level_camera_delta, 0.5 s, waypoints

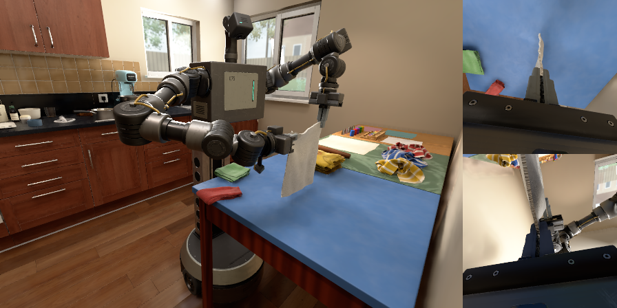R 200 172 676, 74 1 67, -67 0 74, 3. L 352 161 834, -7 100 -7, 70 0 -72, 3. Base. Camera 1266, 1 33 94, 100 -2 0

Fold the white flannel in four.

R479537521498500502497 L479537520500500500498 B500500500
